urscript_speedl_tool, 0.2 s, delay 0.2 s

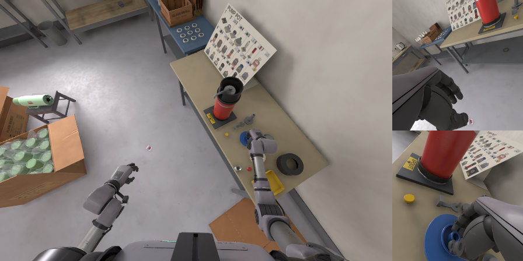R 359 862 261, 0 100 0, 3 0 100, 15, tips 15 32 124, 22 62 125, 5 61 125, -12 42 56, -28 39 51. L -338 751 23, 0 100 0, -17 0 -98, 26, tips 15 -26 124, 22 -67 125, 5 -68 125, -11 -40 66, -27 -38 60. Base. Camera 924, 0 94 35, 100 0 0

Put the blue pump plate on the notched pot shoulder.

speedl(in_tool([0.057, 0.075, -0.225, -0.01, -0.01, -0.24]), a=5) # right
rq_move(255) # right
set_thumb([0.000, 0.013, -0.005]) # right
set_index([-0.002, -0.005, 0.001]) # right
set_middle([0.000, -0.005, 0.000]) # right
set_ring([0.000, 0.000, 0.000]) # right
set_little([0.000, 0.000, 0.000]) # right
speedl(in_tool([0.000, 0.000, 0.000, 0.00, 0.00, 0.00]), a=5) # left
rq_move(185) # left
set_thumb([0.000, 0.000, 0.000]) # left
set_index([0.000, 0.000, 0.000]) # left
set_middle([0.000, 0.000, 0.000]) # left
set_ring([0.000, 0.000, 0.000]) # left
set_little([0.000, 0.000, 0.000]) # left
set_base([0.000, 0.000, 0.00])
